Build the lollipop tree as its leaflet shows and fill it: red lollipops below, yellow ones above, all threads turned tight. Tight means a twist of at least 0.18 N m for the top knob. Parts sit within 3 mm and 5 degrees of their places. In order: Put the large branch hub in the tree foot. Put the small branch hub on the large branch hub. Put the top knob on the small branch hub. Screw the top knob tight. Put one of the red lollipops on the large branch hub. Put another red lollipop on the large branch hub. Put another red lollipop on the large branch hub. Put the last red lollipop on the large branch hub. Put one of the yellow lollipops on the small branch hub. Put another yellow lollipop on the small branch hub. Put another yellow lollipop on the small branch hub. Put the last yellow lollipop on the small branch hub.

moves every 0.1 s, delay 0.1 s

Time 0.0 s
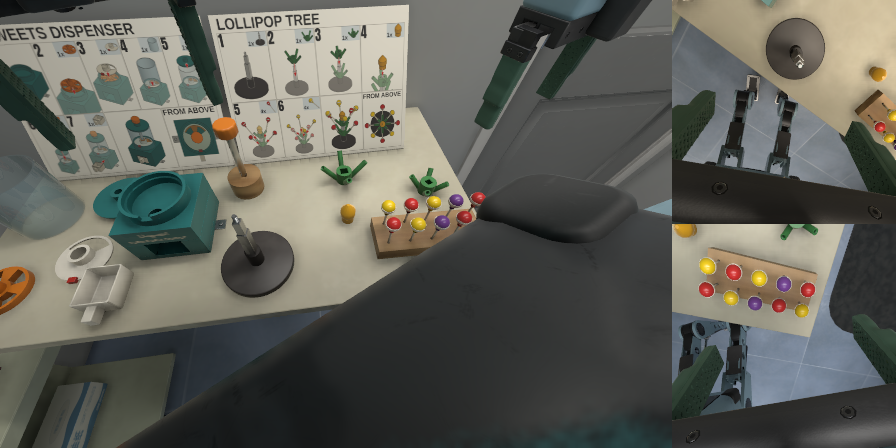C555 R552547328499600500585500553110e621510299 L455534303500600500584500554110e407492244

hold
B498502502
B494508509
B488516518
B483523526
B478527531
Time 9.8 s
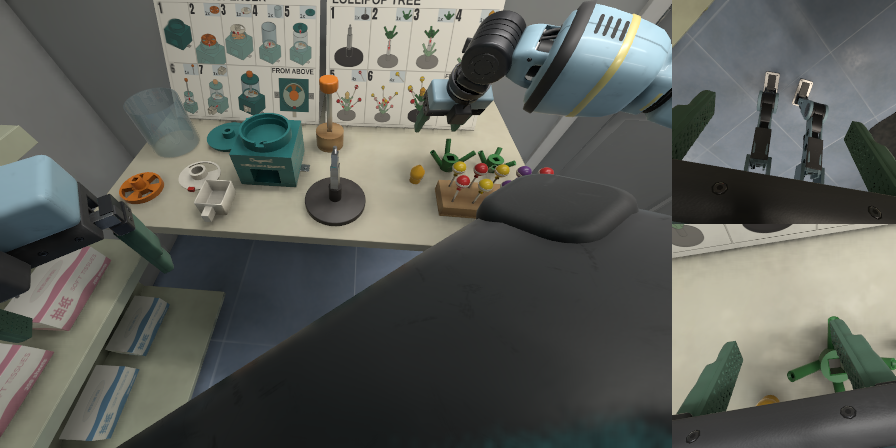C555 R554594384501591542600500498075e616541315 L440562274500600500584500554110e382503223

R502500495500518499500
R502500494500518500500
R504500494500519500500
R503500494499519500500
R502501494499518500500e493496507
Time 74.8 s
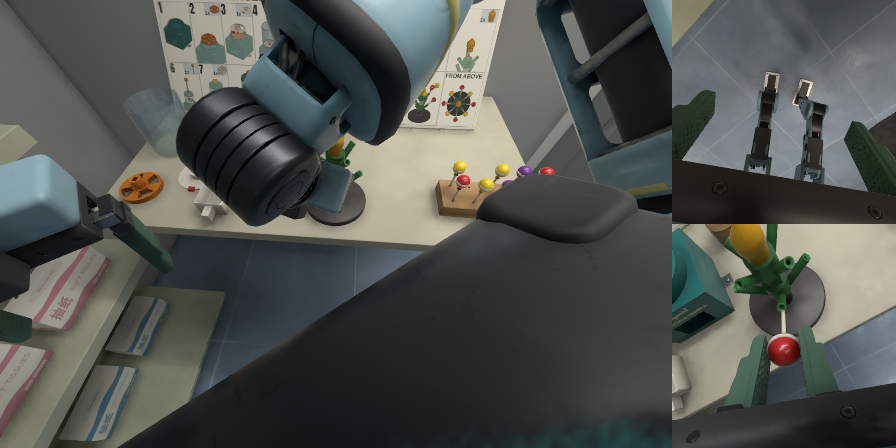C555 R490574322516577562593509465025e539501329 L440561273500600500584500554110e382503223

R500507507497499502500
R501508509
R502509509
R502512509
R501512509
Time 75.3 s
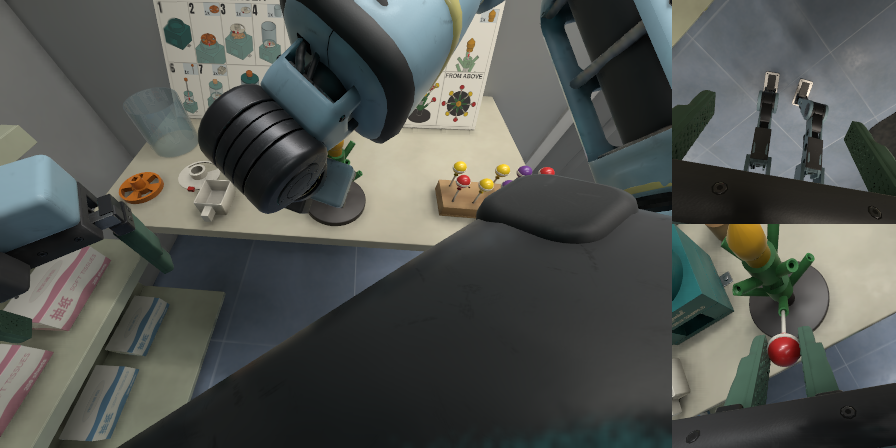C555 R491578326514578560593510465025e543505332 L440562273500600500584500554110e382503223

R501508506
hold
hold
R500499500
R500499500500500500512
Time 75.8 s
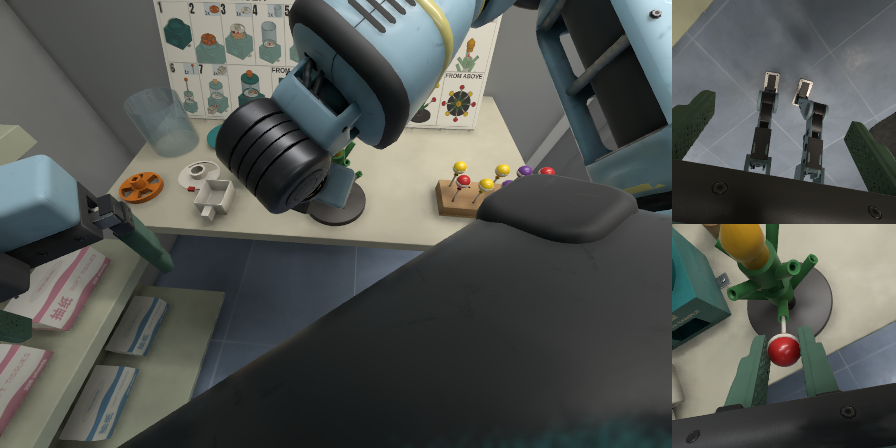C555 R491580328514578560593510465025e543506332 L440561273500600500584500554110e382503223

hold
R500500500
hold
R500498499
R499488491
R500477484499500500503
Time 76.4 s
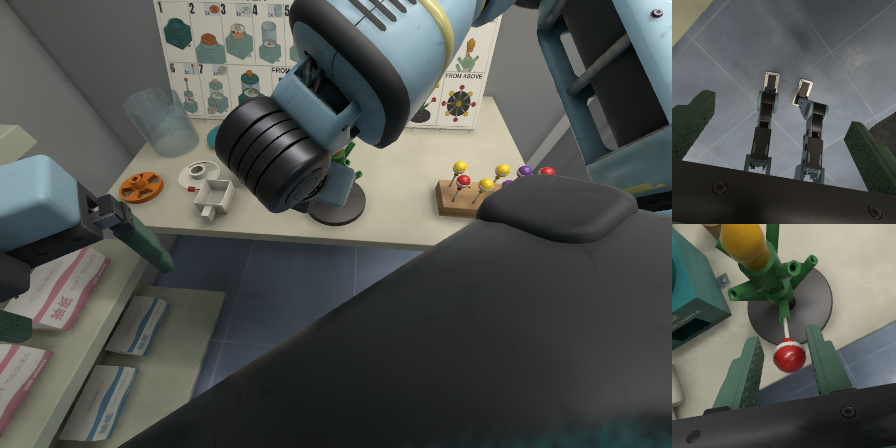C555 R491579328514578560593510465037e543505332 L440562273500600500584500554110e382503223

R512473487497502501500e517483494
R529474496494505502504e540487497
R543483505490507503500e560499501
R551493510488508503500
R553499511488509503500
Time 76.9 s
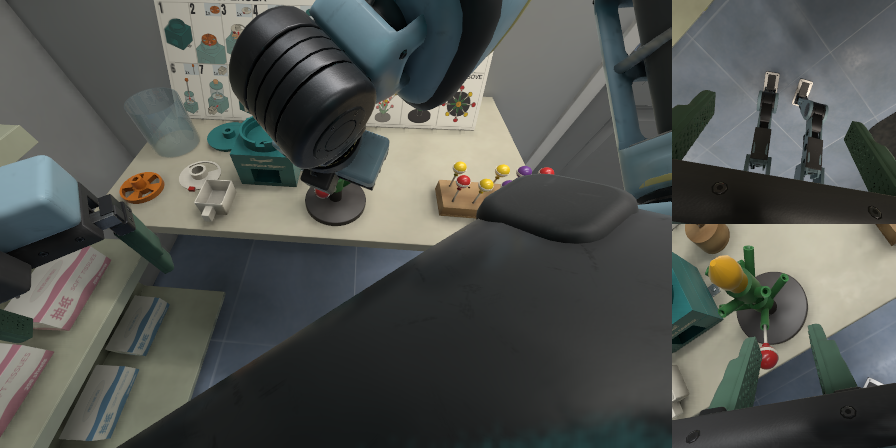C555 R504568325515585550590509457041e567503331 L440562274500600500584500554110e382503223

R553501511489509503500
R553501511489509503500
R553501510488509503500
R553501510488509503500
R553501511488508503500
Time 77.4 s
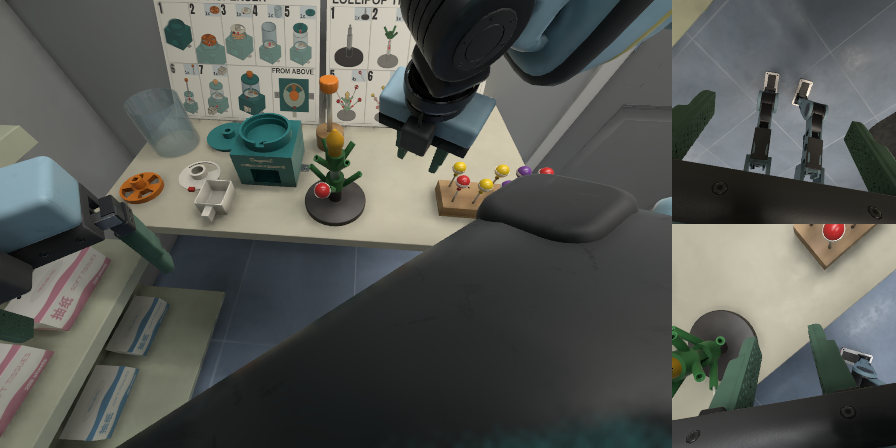C555 R533569330515595527581504442041e604521322 L440562273500600500584500554110e382503223

R552501511488508502500
R552501510489509502500
R553500511489509503500
R551500511489508503500
R539501508491507502500
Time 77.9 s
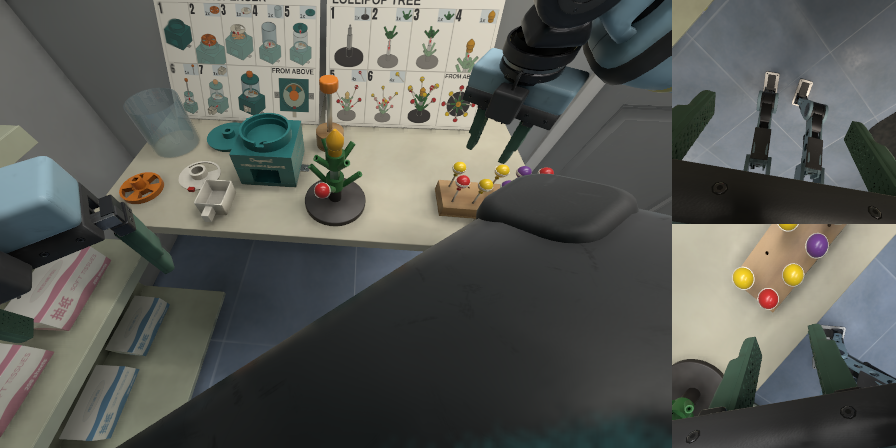C555 R561569336511599504571495430041e624540305 L440562274500600500584500554110e382503223

R527501506494505500500
R521501505495504500500
R521502505495503500500
R522503505495504501500
R529512507494505502500
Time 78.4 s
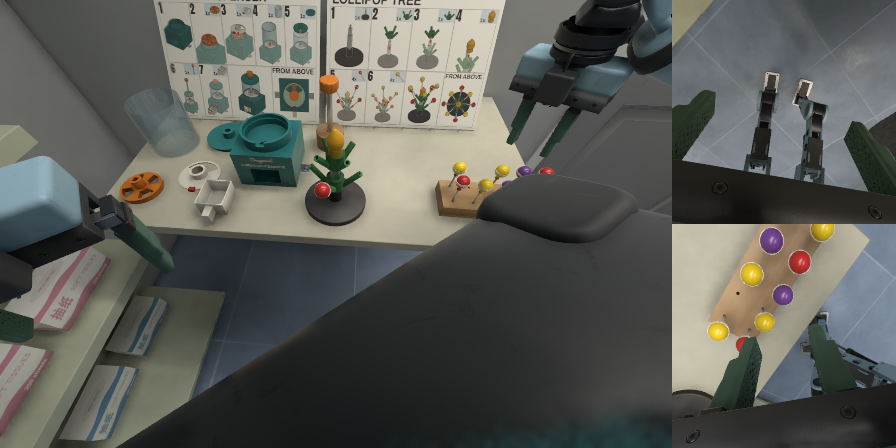C555 R576570339509599491566488425041e629541298 L440562274500600500584500554110e382503223

R535522508493506502500e510499479
R527529504494504501500e509495481
R514529500497502501500
R504518499
hold
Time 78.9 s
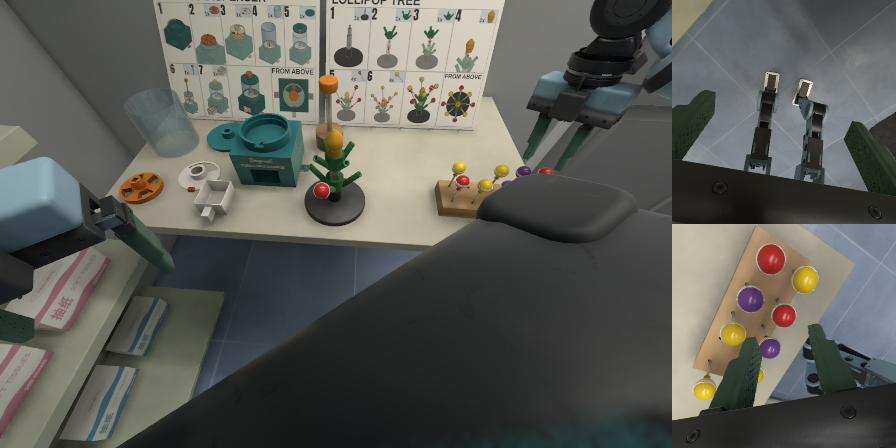C555 R589582340505598481560482422041e632540290 L440562273500600500584500554110e382503223

hold
hold
R500510499500500500497
R501519497500500500496
R502523496
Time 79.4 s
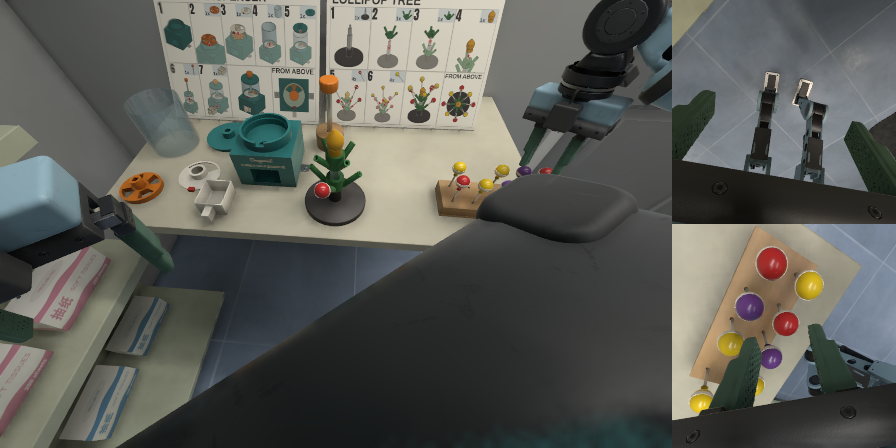C555 R589587340505598482560482422037e633540289 L440562273500600500584500554110e382503223

R502522496501501500500
R502520497
R501516497
R500510498
hold
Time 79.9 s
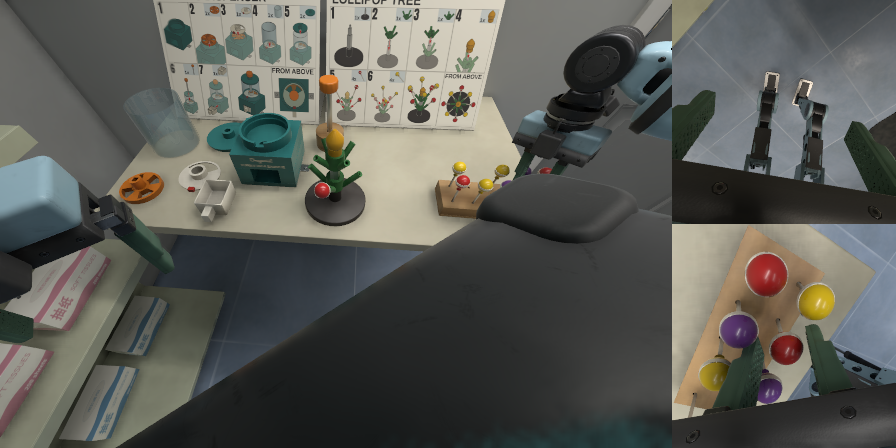C555 R590596338505598482560483422037e634540286 L440562273500600500584500554110e382503223

hold
R500499500500500500483
hold
hold
hold
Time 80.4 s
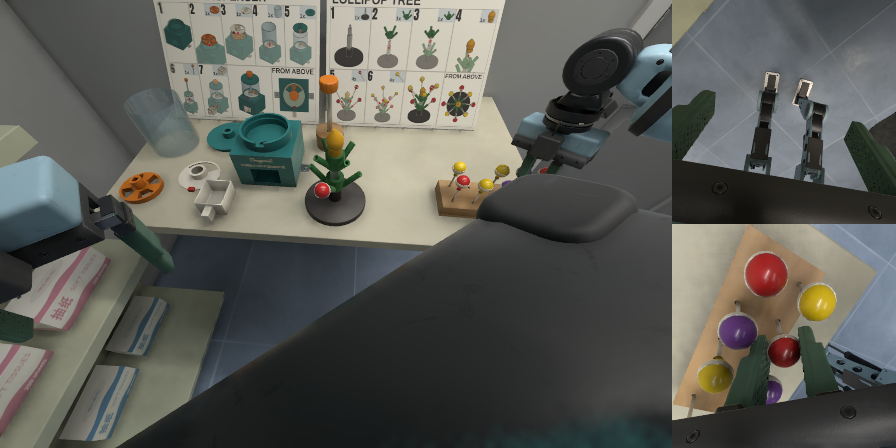C555 R590596338505598482560483422025e634539286 L440562273500600500584500554110e382503223

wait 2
R500485500
R500469499e500502500
R498460491e501500497
R495457481500500501500e502493493
R492457472500500502500e504484486
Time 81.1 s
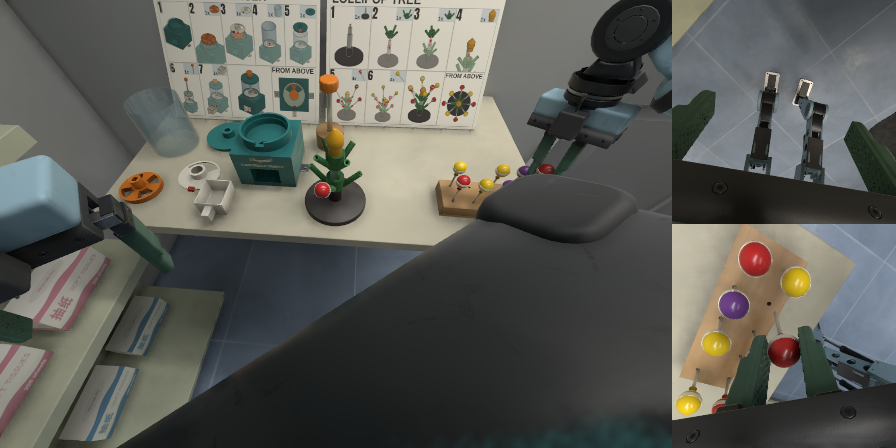C555 R588580334504599483560484421025e634539284 L440562273500600500584500554110e382503223

R488460466499501503500e505480482
R483462464499501505500e504479481
R477462466500501507500e502478483
R465468474501502510500e499478491
R454476484501503514500e496484503
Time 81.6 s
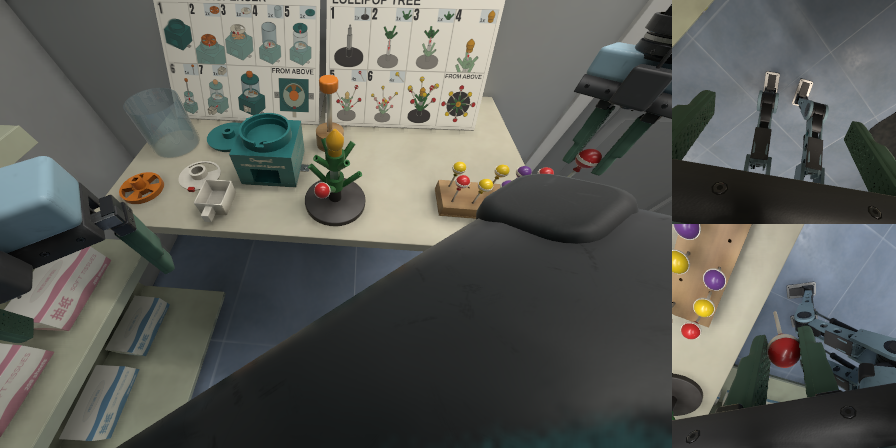C555 R577560318493599485559492420025e636527276 L440562273500600500584500554110e382503223

R447488500501504517500
R444500514501504519500
R445510524501504518500
R448515529502504517500
R450517531502504516500
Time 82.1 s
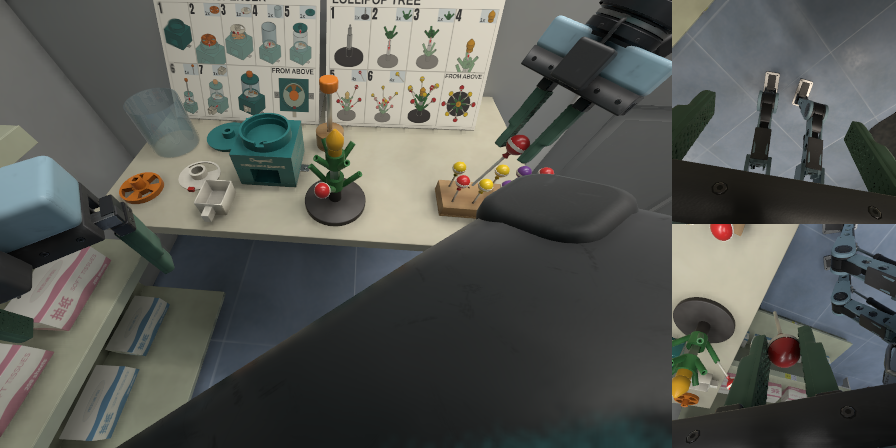C555 R549560325463592489553511416025e631529290 L440562273500600500584500554110e382503223

R452518532502504516500
R453519532502504516500
R455520530502504515500
R462520523502503510500
R471519515502502506500
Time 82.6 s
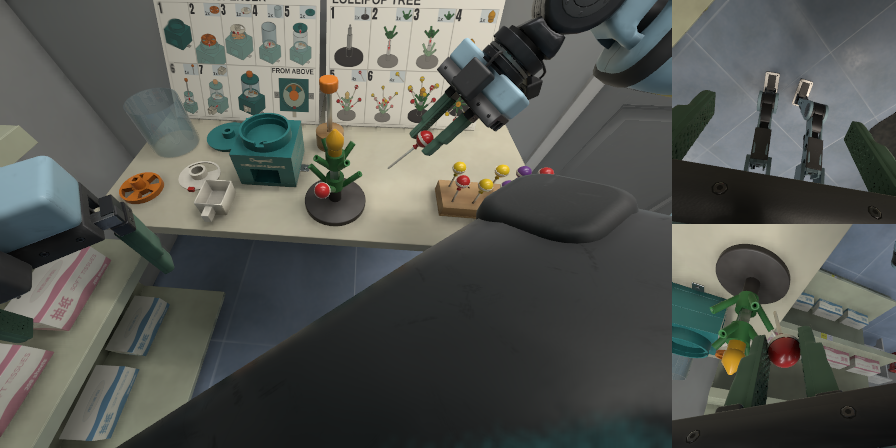C555 R526570340441581494544526414025e624537305 L440562273500600500584500554110e382503223

R484513508501501503500
hold
hold
hold
R499503499502502500500
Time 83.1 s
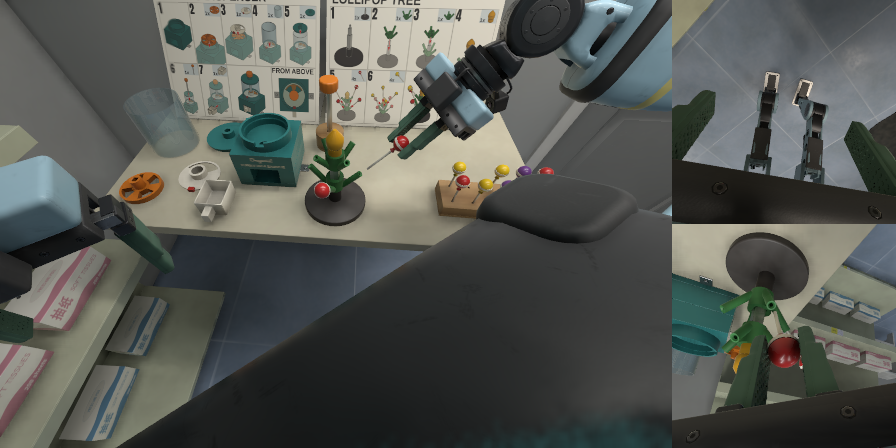C555 R522573342439579495542528414025e622539307 L440562273500600500584500554110e382503223

R497505498504504501500
R496506499505504501500
R495507499504503501500
R493508500
R492510502
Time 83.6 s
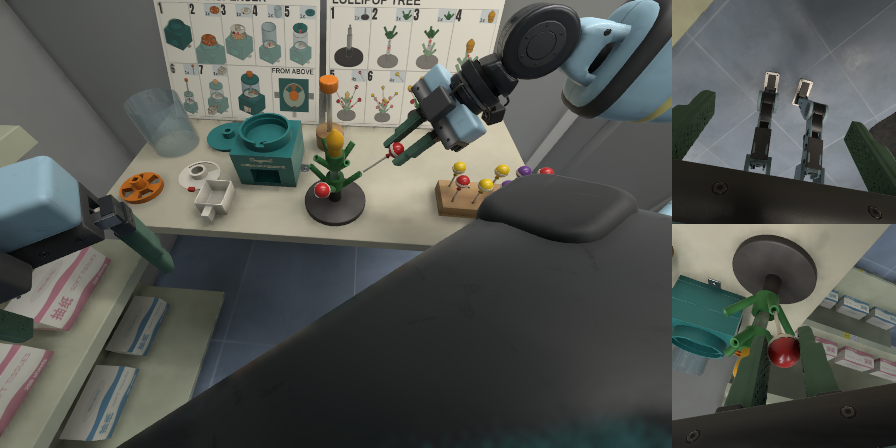C555 R519577341438578504537534414025e623539306 L440562273500600500584500554110e382503223

R490513504
R489514504
R493509502
hold
hold
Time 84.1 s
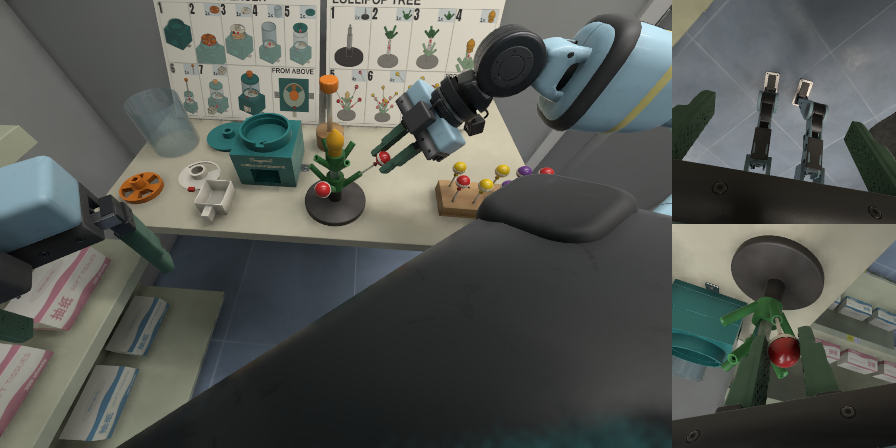C555 R515582342438578504537534414025e620542310 L440562273500600500584500554110e382503223

hold
hold
R499500500500500500512
hold
hold
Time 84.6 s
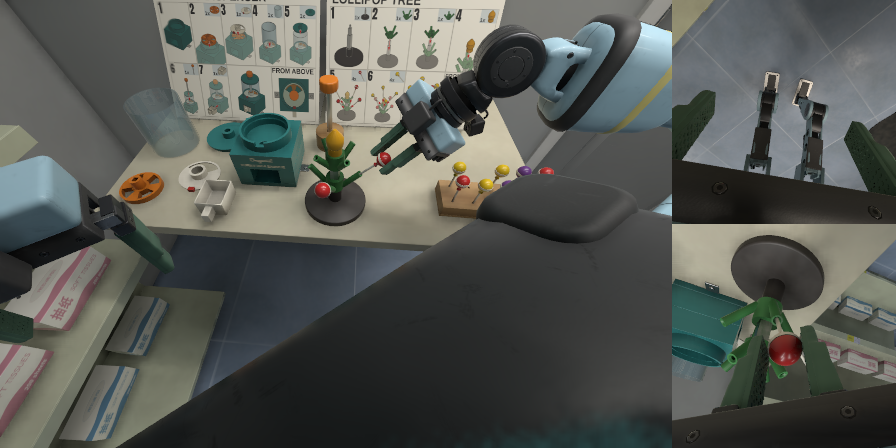C555 R515582342438578504537534414037e620542310 L440562273500600500584500554110e382503223

hold
R502498500
R510488499
R519478499501498500500
R524480499504492500500
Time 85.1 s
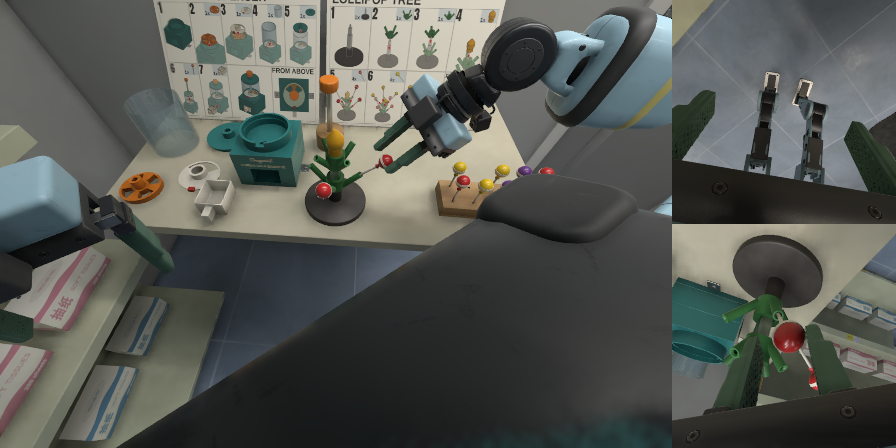C555 R519577342438578503538534414037e623539306 L440562273500600500584500554110e382503223

R523488500506486500500
R520497500506483500500
R517502501507482500500
R516503501507482500500
R517503501507482499500e503501496
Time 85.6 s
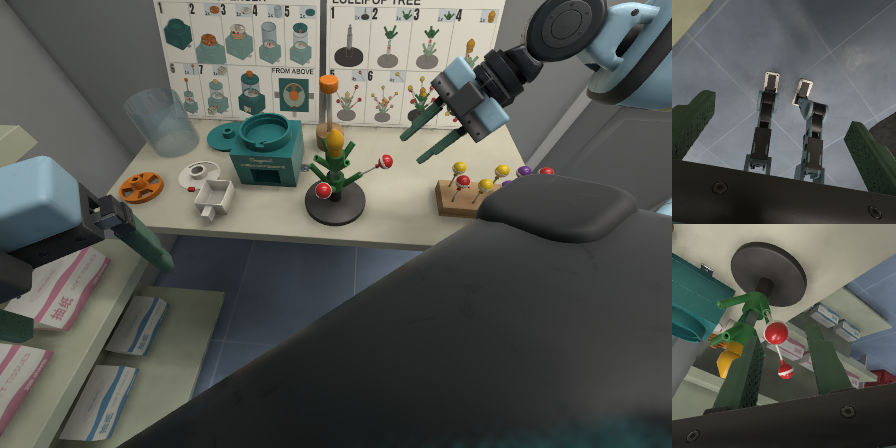C555 R530575342438578495561544434037e627534300 L440562273500600500584500554110e382503223

R516503501508482499500e503501496
R516502502508483500500e503501496
R517503501507483500500e501498497
R517503501507482500503e501499498
R516504501507482500500
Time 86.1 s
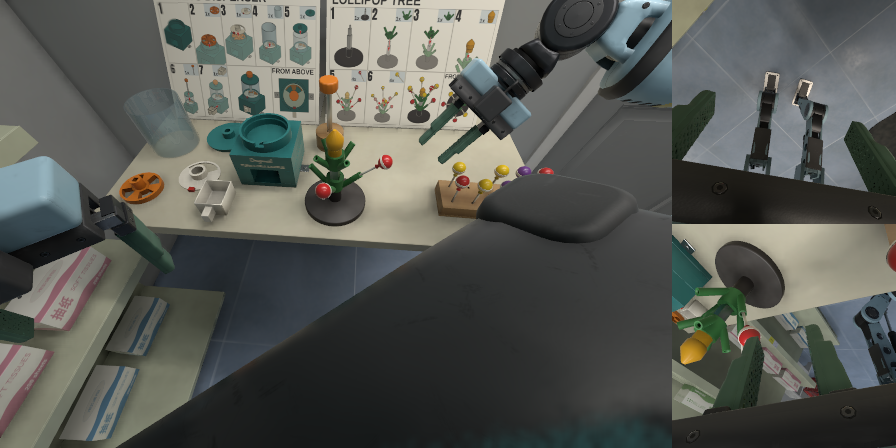C555 R539576343442580486578550464040e628534298 L440562273500600500584500554110e382503223

R516502502508482500500
R517503501508483499500
R517503501508483499500
R517503502508482500500
R517503502507482500500
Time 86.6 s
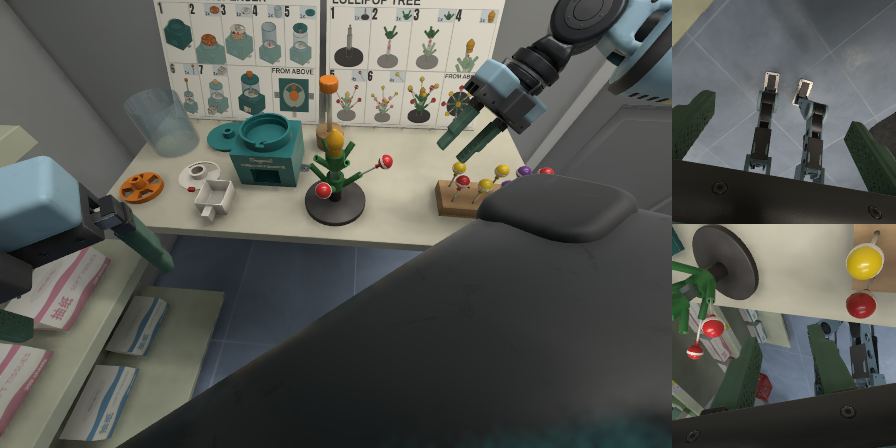C555 R548578344448583480585553499040e628534297 L440562274500600500584500554110e382503223

R517504502507483499500
R517504502507483499500
R517503502507483500500
R517503502508482500500
R517504502508482500500
